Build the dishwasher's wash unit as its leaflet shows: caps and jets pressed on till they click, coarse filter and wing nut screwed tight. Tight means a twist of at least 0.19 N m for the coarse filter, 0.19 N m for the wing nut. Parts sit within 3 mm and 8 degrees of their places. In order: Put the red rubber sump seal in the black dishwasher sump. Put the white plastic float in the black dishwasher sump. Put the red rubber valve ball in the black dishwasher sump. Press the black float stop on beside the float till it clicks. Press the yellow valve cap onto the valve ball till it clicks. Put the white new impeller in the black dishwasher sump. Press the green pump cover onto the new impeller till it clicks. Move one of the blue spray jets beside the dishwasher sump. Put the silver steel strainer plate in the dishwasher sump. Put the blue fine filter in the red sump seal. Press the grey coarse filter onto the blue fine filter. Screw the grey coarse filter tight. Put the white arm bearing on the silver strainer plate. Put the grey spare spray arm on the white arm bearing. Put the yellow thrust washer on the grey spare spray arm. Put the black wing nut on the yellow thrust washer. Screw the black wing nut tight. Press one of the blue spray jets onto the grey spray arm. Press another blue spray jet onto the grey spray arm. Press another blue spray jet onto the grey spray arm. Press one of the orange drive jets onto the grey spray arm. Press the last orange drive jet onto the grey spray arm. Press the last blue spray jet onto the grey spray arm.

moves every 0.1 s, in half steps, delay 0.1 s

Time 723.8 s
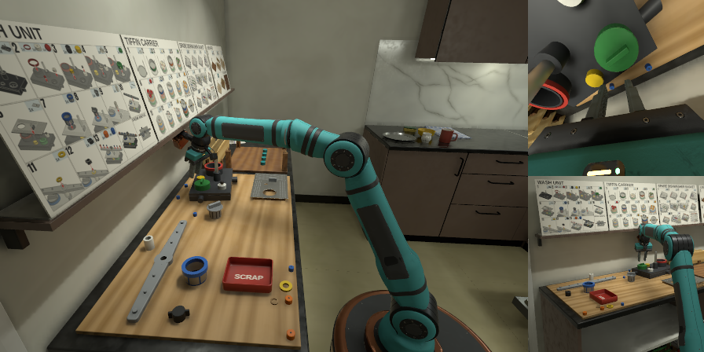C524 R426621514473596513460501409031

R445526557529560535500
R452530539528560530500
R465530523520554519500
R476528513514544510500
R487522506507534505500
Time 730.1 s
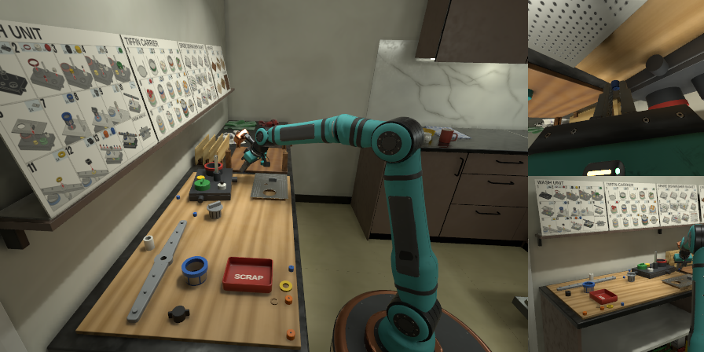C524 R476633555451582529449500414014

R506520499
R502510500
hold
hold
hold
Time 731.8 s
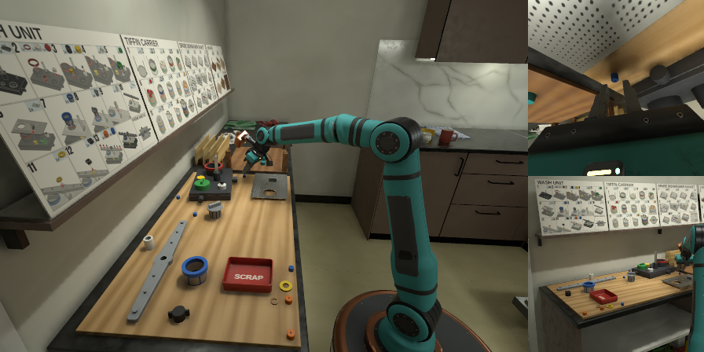C524 R478634554455586525452500412025

R571476457476472443500
R579474455476468435500
R583470452479468431500
R585468454481468428500
R586468456483468428500
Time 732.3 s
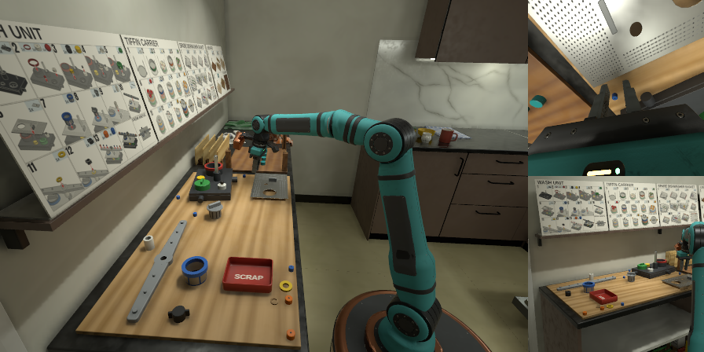C524 R492628546490599503471500404025

R580470461488470433500
R567474468492474443500
R551482477494482456500
R534492484497488472500
R519500491497494484500
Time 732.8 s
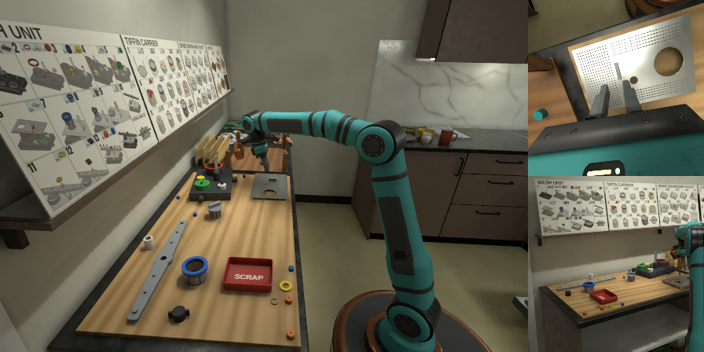C524 R507624539532595497491500400025

R511502494499496492500
R506502497
hold
hold
hold
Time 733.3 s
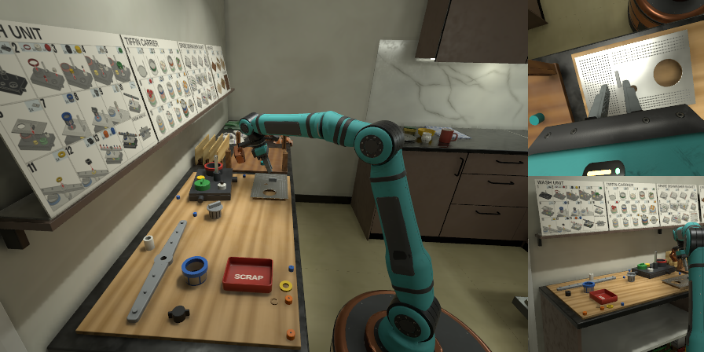C524 R509624538539592497494500400025

R509514496
R515532493
R521550494
R524554496
R522544496
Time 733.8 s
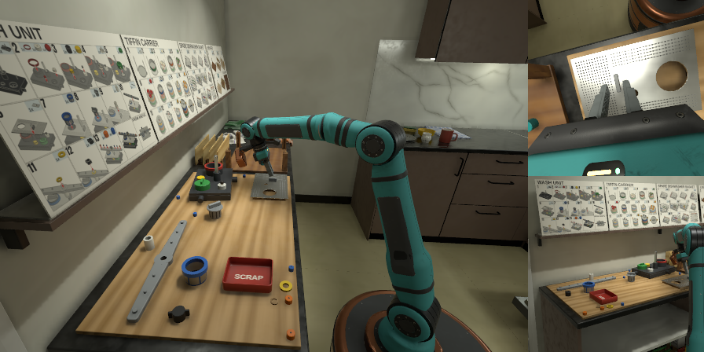C524 R511630537539592497494499400025

R516530497
R509514496
R506508497
hold
hold
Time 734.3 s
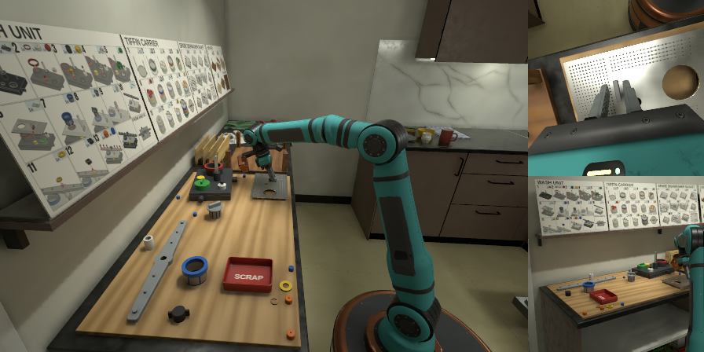C524 R514635537539592497494500400025

hold
R502496498502500500475
hold
hold
hold
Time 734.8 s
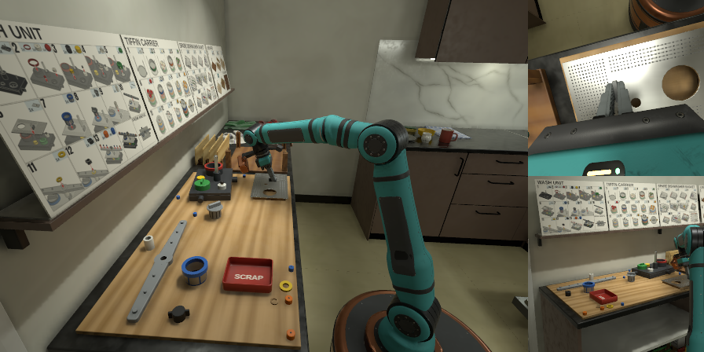C524 R514636537539592498494500400008

R502490498
R502480498
R502462500
R502444500
R502436500
R502438498
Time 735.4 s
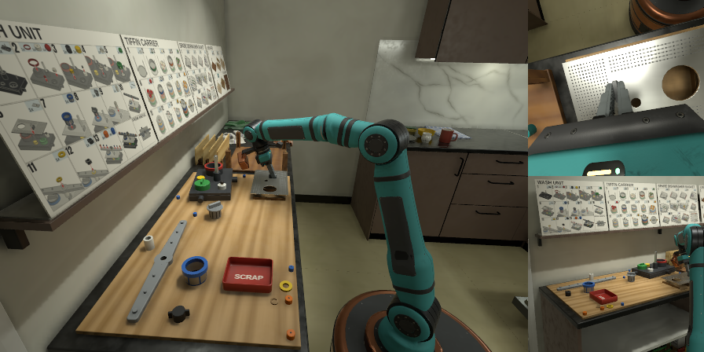C524 R514630537539592498494500400008

R502452498
R502470498
hold
hold
hold
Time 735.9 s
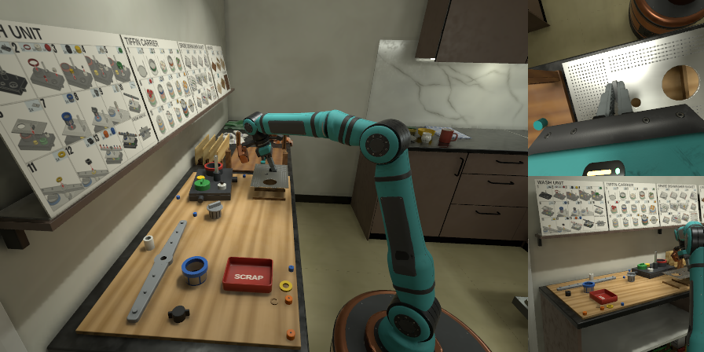C524 R514623537539592498494500400008

R495486495498512500500
R488474490498526502500
R479458484498548502500
R472444479500564502500
R465436476500578502500
R461430477500584502500
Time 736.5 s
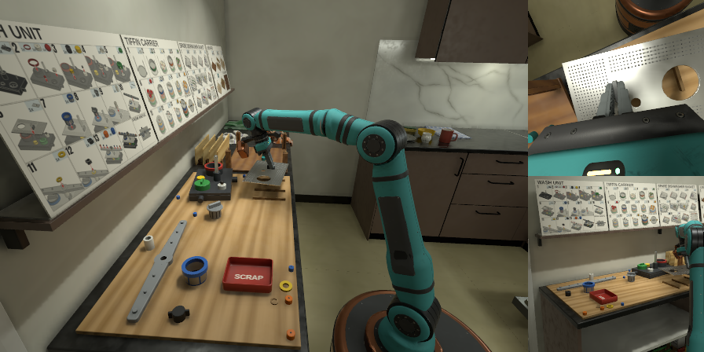C524 R511618535536593489472500404008

R459428477501586504500
R457426477501586504500
R453428476502588502500
R449432477502588502500
R440436474500588502500
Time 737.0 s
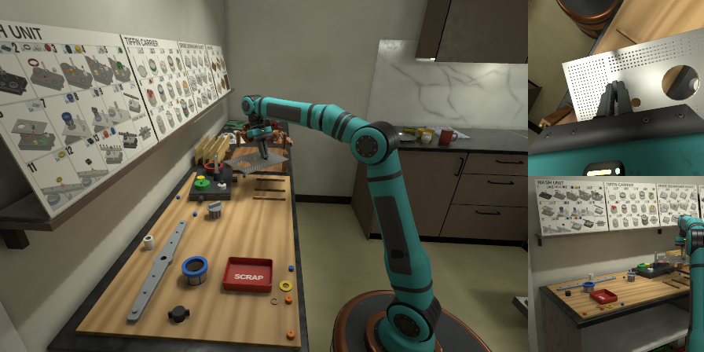C524 R502604531522593472422500437008

R434444473500588502500
R423456469498588500500
R415472469498588500500
R407486468496586501500
R405494468496586501500
